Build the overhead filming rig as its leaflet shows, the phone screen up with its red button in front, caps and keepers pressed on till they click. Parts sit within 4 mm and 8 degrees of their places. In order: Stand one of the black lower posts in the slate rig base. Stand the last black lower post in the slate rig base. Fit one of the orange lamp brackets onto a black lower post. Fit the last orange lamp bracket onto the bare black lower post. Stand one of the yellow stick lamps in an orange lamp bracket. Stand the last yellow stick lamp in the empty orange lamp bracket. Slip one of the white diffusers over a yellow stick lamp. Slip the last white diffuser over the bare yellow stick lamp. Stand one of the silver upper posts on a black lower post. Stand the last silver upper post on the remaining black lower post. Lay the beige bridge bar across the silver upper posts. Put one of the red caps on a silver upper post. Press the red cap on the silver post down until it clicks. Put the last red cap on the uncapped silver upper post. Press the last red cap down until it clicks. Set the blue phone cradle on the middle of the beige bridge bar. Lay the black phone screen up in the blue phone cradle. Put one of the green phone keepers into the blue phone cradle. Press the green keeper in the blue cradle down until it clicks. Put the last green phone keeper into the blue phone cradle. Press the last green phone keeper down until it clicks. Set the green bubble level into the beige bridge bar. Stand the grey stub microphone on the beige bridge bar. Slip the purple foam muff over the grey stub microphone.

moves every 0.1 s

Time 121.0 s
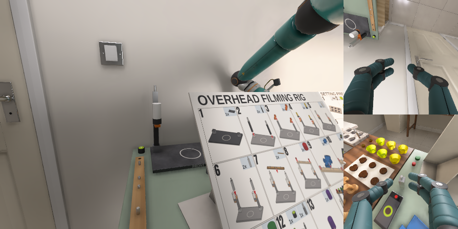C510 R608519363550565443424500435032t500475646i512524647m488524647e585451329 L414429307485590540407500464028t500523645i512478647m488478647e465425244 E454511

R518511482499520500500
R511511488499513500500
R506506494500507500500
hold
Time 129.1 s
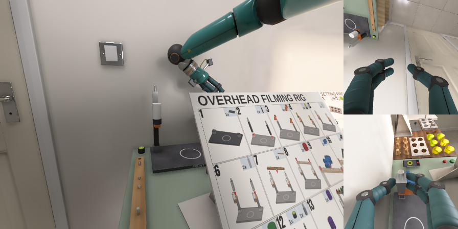C510 R547498386574565518522503402022t500481646i512520647m488519647e563442334 L414430307485590540407500464028t500523645i512478647m488478647e465425244 E454511

Rt500488500i500512500m500512500
Rt500489500i500509500
hold
Rm500503500
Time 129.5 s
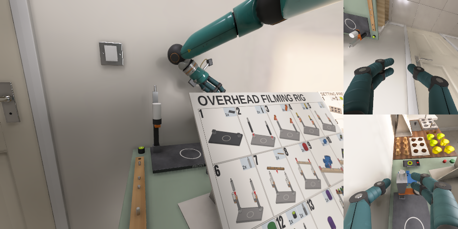C510 R547498386574565518522503402043t500469646i512530647m488530647e563442334 L414429307485590540407500464028t500523645i512478647m488478647e465425244 E454511

hold
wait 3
R500498499500499501500
R497493497500495507500
R493490494499489512500
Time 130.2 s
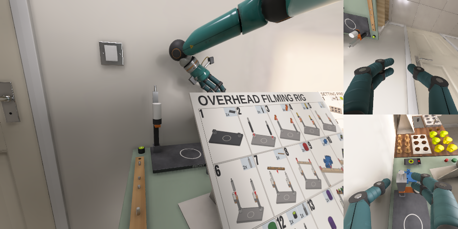C510 R546496385568570522527504404044t500469646i512530647m488530647e566441333 L414430307485590540407500464028t500523645i512478647m488478647e465425244 E454511

R485497485499482514500
R477507475498478513500
R469515466496478507500
R464520461494479502500e497497500
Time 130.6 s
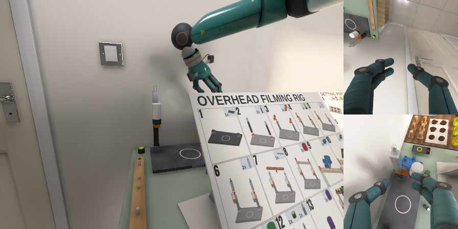C510 R534500374548579538555506417044t500469646i512530647m488530647e576440330 L414429307485590540407500464028t500523645i512478647m488478647e465425244 E454511

R462525458492479500500
R463526457490480500500
R465528457488479502500
R466530457487479505500
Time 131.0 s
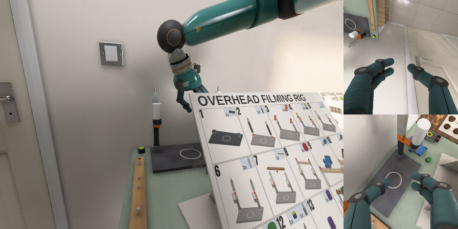C510 R518512356535585539578497438044t500469646i512530647m488530647e570440332 L414430307485590540407500464028t500523645i512478647m488478647e465425244 E454511

R467531459486479508500e490502503
R466532461486478509500e488504504
R462532465488479508500e480505507
R459533469491481506500
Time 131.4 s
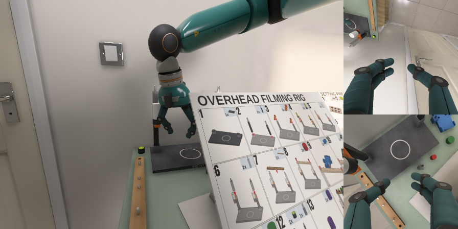C510 R502526339514594531594497466044t500469646i512530647m488530647e563442334 L414429307484590540407500464028t500523645i512478647m488478647e465424244 E454511

R456534474492482504500
R456532478492482503500
R459530483490480502500
R464529487488479501500
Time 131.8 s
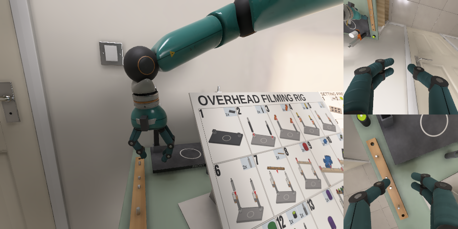C510 R484540330504598520600497494044t500469646i512530647m488530647e547448337 L414429307485590540407500464028t500523645i512478647m488478647e465425244 E454511

R471527491486479501500
R478525494485480501500e487516502
R486521497488485500500e490513501
R492517498492490500500e493512501
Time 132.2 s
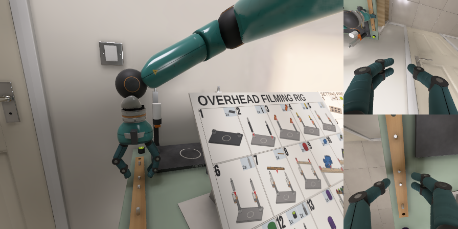C510 R475550327501600502598498520044t500469646i512530647m488530647e539455338 L414429307484590540407500464028t500523645i512478647m488478647e465425244 E454511

R497509499496495500500e496505500
Re500502500
R500499500
hold
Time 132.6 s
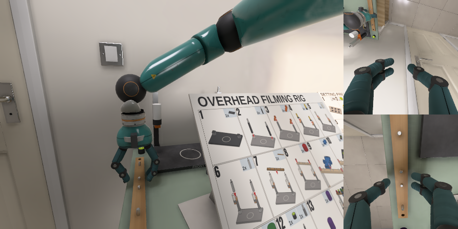C510 R474552327501600500597499523044t500469646i512530647m488530647e538458338 L414430307485590540407500464028t500523645i512478647m488478647e465425244 E454511

hold
R500501500
R500506500500500501500
R501513499
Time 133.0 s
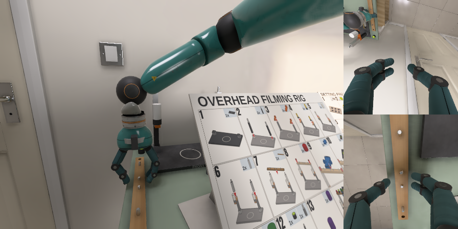C510 R474554327501600500597500523044t500469646i512530647m488530647e538458338 L414430307485590540407500464028t500523645i512478647m488478647e465425244 E454511

R501514499
R501512499
R501506499501501500500
hold
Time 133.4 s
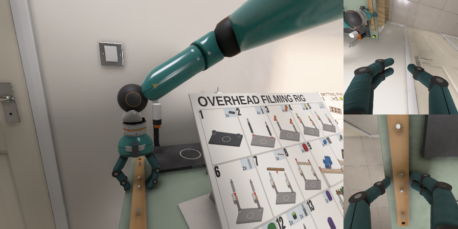C510 R475557326500600501598500522044t500469645i512530647m488530647e537461338 L414430307485590540407500464028t500523645i512478647m488478647e465425244 E454511

R500501500500500500500
hold
hold
Rt500504500i500496500m500495500
Rt500505500i500495500
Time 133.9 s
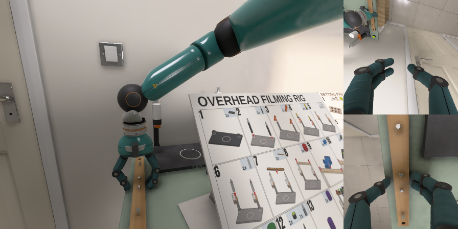C510 R475557326500600500597500522043t500470645i512529647m488530647e537461338 L414430307485590540407500464028t500523645i512478647m488478647e465425244 E454511

Ri500495500m500495500
Rt500505500i500495500m500495500
Rt500505500i500495500m500495500
Rt500505499i500496499m500496499
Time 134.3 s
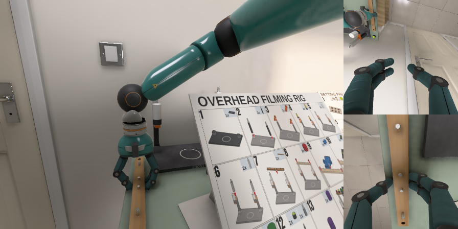C510 R475557326500600500597500522031t500475646i512523647m488524647e537461338 L414430307485590540407500464028t500523645i512478647m488478647e465425244 E454511

Rt500514495i500490497m500489497
Rt500519492i500486495m500486495
R501499500
R502490499500503500500t500518493i500485495m500486495
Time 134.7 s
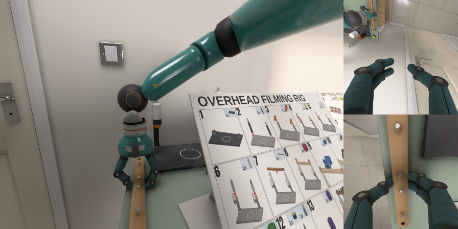C510 R475558326500600500597500522027t500478644i512522646m488521646e537461338 L414430307485590540407500464028t500523645i512478647m488478647e465425244 E454511

R504478498500507501500t500519493i500484495m500485495
R512467494499516502500m500484495
R521461491498526502500e531474498
R529455496498531501500
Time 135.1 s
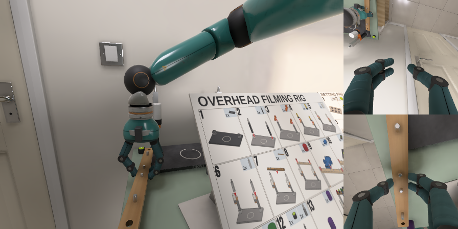C510 R480545324498600499600502499026t500478644i512521646m488521646e547453338 L414430307485590540407500464028t500523645i512478647m488478647e465425244 E454511

R533451503499533499500
R534450513500531498500t500518493i500485495m500486495
R533451522501528497500
R531452529502528498500
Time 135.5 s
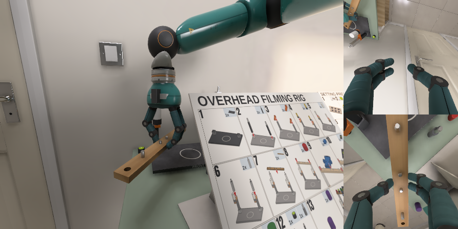C510 R494524329499600500589501455026t500478644i512521646m488521646e566443334 L414430307485590540407500464028t500523645i512478647m488478647e465425244 E454511

R528452532502531499500
R524453535502532500500
R521452537502531500500
R519453538502529500500
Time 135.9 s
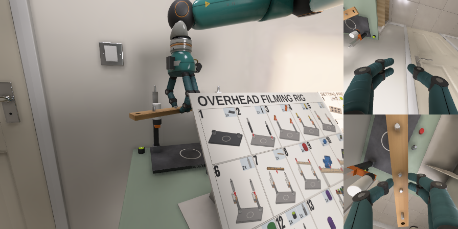C510 R506503343499600503560503420026t500478644i512521646m488521646e579440328 L414430307485590540407500464028t500523645i512478647m488478647e465425244 E454511

R518455538502527499500
R517459536502524499500
R515466534502519499500
R514475532501513500500t500517494i500486495e497494499
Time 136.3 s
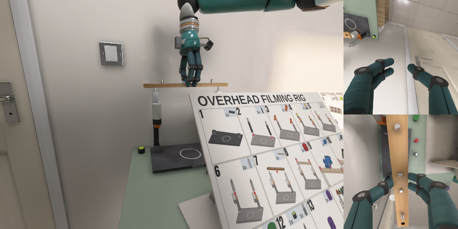C510 R513485359501600505528504404026t500478644i512521646m488521646e581438327 L414430307485590540407500464028t500523645i512478647m488478647e465425244 E454511

R513485529501508501500
R510497521500503501500
R506507514500499501500
R503506507
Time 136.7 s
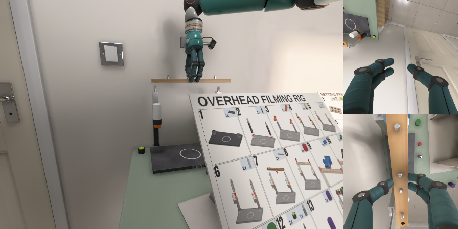C510 R517483368499600504522504403026t500478645i512521646m488521646e580438327 L414430307485590540407500464028t500523645i512478647m488478647e465425244 E454511

hold
R500500500
hold
hold
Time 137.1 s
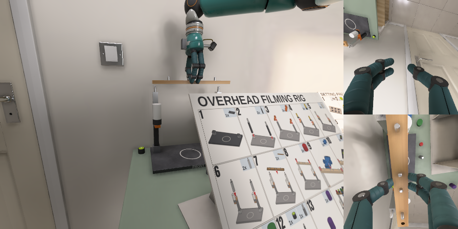C510 R518484369499600505522505403026t500478645i512521646m488521646e581438327 L414430307485590540407500464028t500523645i512478647m488478647e465425244 E454511

R499500502
R498500504
R498499505
R499499504
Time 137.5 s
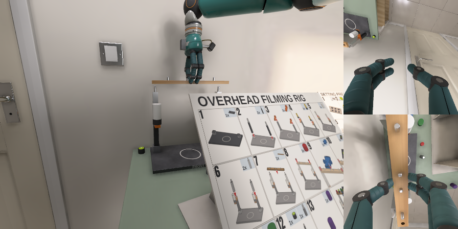C510 R517483370499600505522505403026t500478645i512521646m488521646e580438327 L414430307485590540407500464028t500523645i512478647m488478647e465425244 E454511

R499500504
R499500505
R498500505
R498500505500501500500
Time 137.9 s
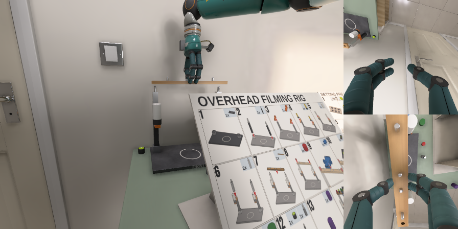C510 R517484373499600505522505403026t500478645i512521646m488521646e578438328 L414430307485590540407500464028t500523645i512478647m488478647e465425244 E454511

R499500505
R499500505
R499500505
R498500505
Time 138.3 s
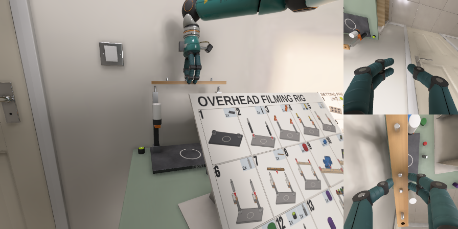C510 R516484375499600505522505402026t500478645i512521646m488521646e576438329 L414430307485590540407500464028t500523645i512478647m488478647e465425244 E454511

R498501505
R499501505
R499500504
R499500504
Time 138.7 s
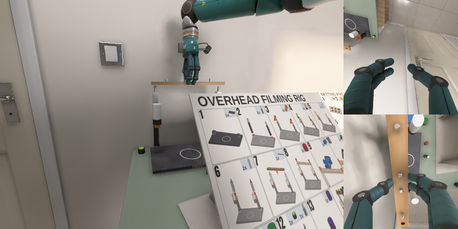C510 R515484377499600505522505402026t500478645i512521646m488521646e575438329 L414430307485590540407500464028t500523645i512478647m488478647e465425244 E454511

R499502503
R499505501
R500506500
R500505500
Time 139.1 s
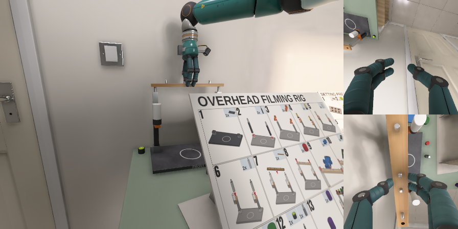C510 R515486377499600505522505402026t500478645i512521646m488521646e574439330 L414430307485590540407500464028t500523645i512478647m488478647e465425244 E454511

R500505500
R500505500499500500500
R500505501
R500505501
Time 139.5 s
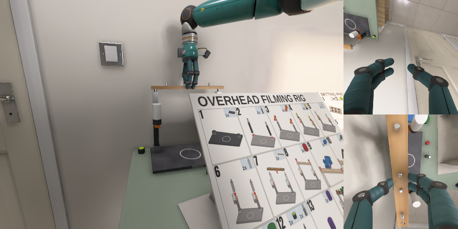C510 R515488378499600504521504402026t500478645i512521646m488521646e574439330 L414430307485590540407500464028t500523645i512478647m488478647e465425244 E454511

R500506500
R500506500
R500505500
R500504500
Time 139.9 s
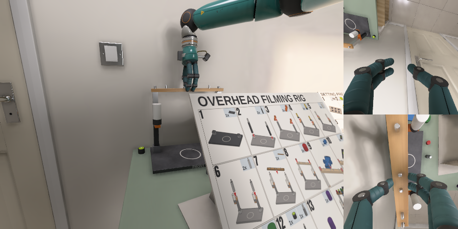C510 R515491378499600504521504402026t500478645i512521646m488521646e575440330 L414430307485590540407500464028t500523645i512478647m488478647e465425244 E454511

R500503500
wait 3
Rt500509497i500493498m500493498
Rt500500501i500499500m500499500
R500500500t500499500i500501500m500501500
Rt500498500i500503500m500503500
Rt500497499i500504500m500504500
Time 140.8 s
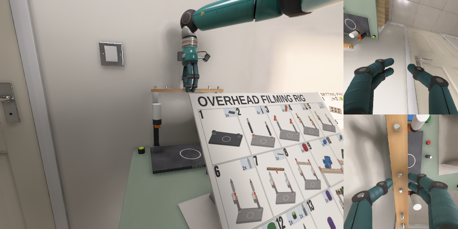C510 R515491378499600504521504402031t500475645i512523646m488523646e575440330 L414430307485590540407500464028t500523645i512478647m488478647e465425244 E454511

hold
Rt500498500i500503500m500503500
Rt500498500i500503500m500503500
hold
Rt500498501
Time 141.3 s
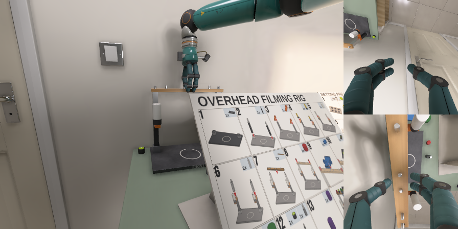C510 R515491378499600504521504402039t500472645i512528646m488528646e575440330 L414430307485590540407500464028t500523645i512478647m488478647e465425244 E454511

R500499500
R500498500
R500492500
R500483500
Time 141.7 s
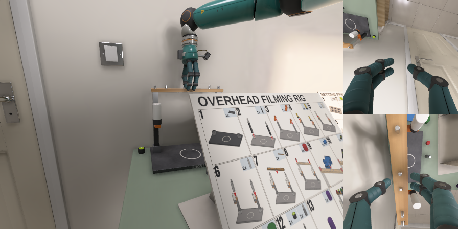C510 R515489378499600504522504402041t500470646i512528646m488528646e575440330 L414430307485590540407500464028t500523645i512478647m488478647e465425244 E454511

R503479495500494500500
R508481484499484500500
R515490472499478500500
R522501461499480501500
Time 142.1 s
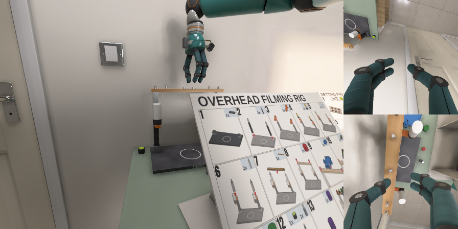C510 R520483369498600503544504410041t500470646i512528646m488528646e580439327 L414430307485590540407500464028t500523645i512478647m488478647e465425244 E454511

R527516457499485500500
R528531459498490499500
R527543466498492499500
R525550474498493499500e528513482
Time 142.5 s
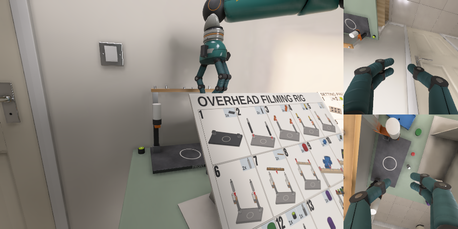C510 R532497353498600502557503418041t500470646i512528646m488528646e597443319 L414430307485590540407500464028t500523645i512478647m488478647e465425244 E454511

R523555480498494499500e522512485
R521557485499493499500e518510487
R520557489500492500500
R519559491501490500500
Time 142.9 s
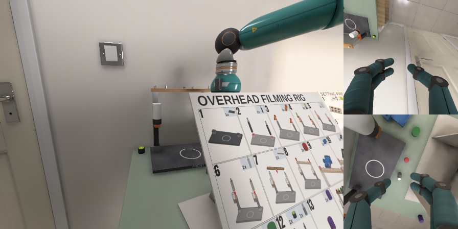C510 R540522347500600501566501425041t500470646i512528646m488528646e605447313 L414430307485590540407500464028t500523645i512478647m488478647e465425244 E454511

R517555494501486500500
R515550496500482500500
R511544498499478500500
R508537501498474499500
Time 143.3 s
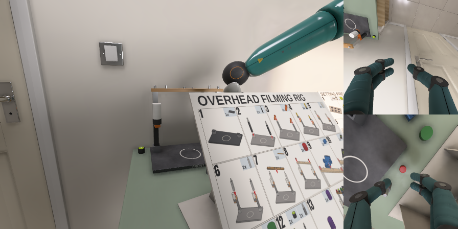C510 R546543346500600501585501447041t500470646i512528646m488528646e604447314 L414429307485590540407500464028t500523645i512478647m488478647e465425244 E454511

R506531502498475499500
R503524502499480499500
R501515501500488499500
R500506500500495500500
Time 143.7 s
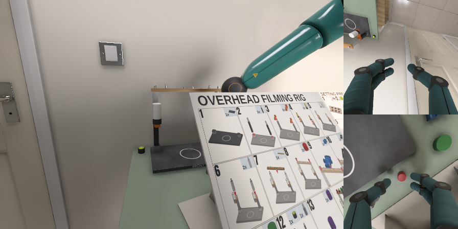C510 R547552347502600499595498470041t500470646i512528646m488528646e599448319 L414429307485590540407500464028t500523645i512478647m488478647e465425244 E454511

hold
hold
R500500500
Rt500505500i500496500m500496500
hold
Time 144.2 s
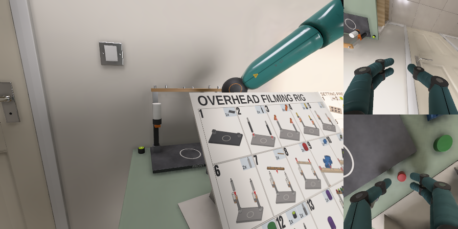C510 R547552347501600499595499470036t500473646i512526646m488526646e599448319 L414429307485590540407500464028t500523645i512478647m488478647e465425244 E454511

Rt500505500i500496501m500496501
Rt500503499i500499500m500499500
Rt500511497i500492498m500492498
Rt500503499i500497499m500497499
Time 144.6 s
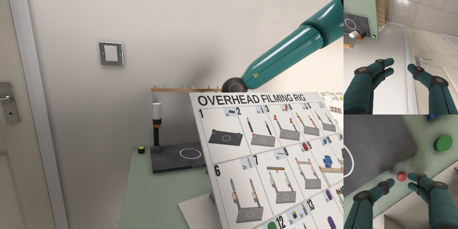C510 R547552347501600499595499470023t500481644i512521646m488521646e599448319 L414429307485590540407500464028t500523645i512478647m488478647e465425244 E454511

R500503500t500507498i500494499m500494499
R501509500t500495502i500502501m500502501
R501512501500500499500
R501511501
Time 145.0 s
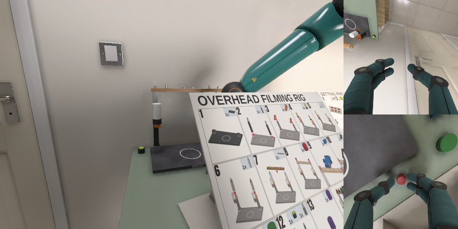C510 R547556347502600499595498470026t500478645i512521646m488521646e597448321 L414429307485590540407500464028t500523645i512478647m488478647e465425244 E454511

R500508500
hold
R500501500
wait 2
Rt500506500i500496500m500496500
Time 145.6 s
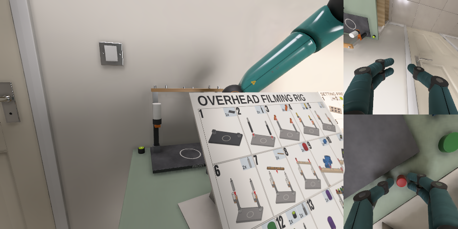C510 R548557347502600499595498470028t500477646i512522646m488522646e596449322 L414429307485590540407500464028t500523645i512478647m488478647e465425244 E454511

hold
Ri500496500m500496500
Rt500504500i500496500m500496500
Ri500496500m500496500
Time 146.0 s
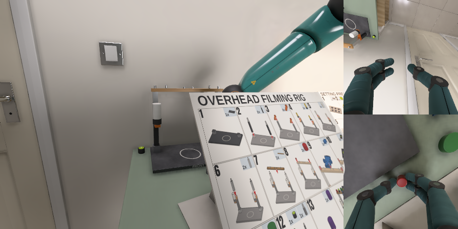C510 R548557347502600499595498470017t500483646i512517646m488517646e596449322 L414429307485590540407500464028t500523645i512478647m488478647e465425244 E454511

Rt500504499i500498500m500498500
Rt500509496i500495498m500495498
Rt500514494i500491497m500491497
R500494500i500491496
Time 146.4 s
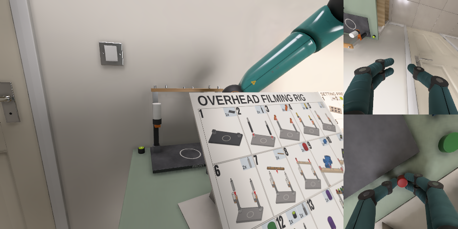C510 R548557347502600499595498470012t500486645i512516646m488515646e596449322 L414429307485590540407500464028t500523645i512478647m488478647e465425244 E454511

R499483499501500500500t500512495i500490496m500490496
R494473497502500500500i500489496
R487467494503500500500
R477461494503500499500m500491497
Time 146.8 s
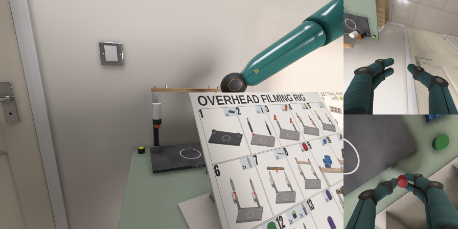C510 R545547345502600502595499470011t500487645i512515646m488514646e600447318 L414429307485590540407500464028t500523645i512478647m488478647e465425244 E454511

R469457496
R464456501499500500500
R462456506496500501500
R462455510495501501500
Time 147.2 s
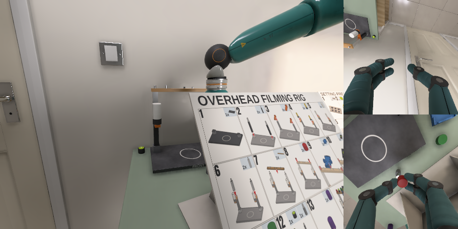C510 R530528345502600501595499470011t500487645i512515646m488515646e596446320 L414429307485590540407500464028t500523645i512478647m488478647e465425244 E454511

R463453511
R464452511500500501500
R465452511502500502500e475488510
R466453513504500501500e473485509
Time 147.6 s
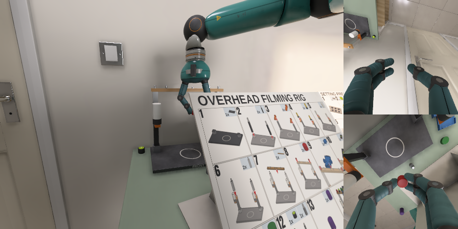C510 R515507350500600500595500469011t500487645i512515646m488515646e585442326 L414429307485590540407500464028t500523645i512478647m488478647e465425244 E454511

R465453516505500501500
R464457518504500500500
R463461522504500500500
R463466523503500500500
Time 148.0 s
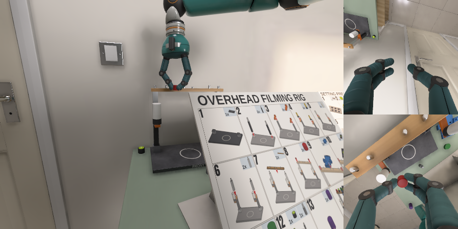C510 R499487357499600506595503470011t500487645i512515646m488515646e570436330 L414429307484590540407500464028t500523645i512478647m488478647e465424244 E454511

R466473523502500500500
R469481523
R473490521500500499500
R479499517e468497501
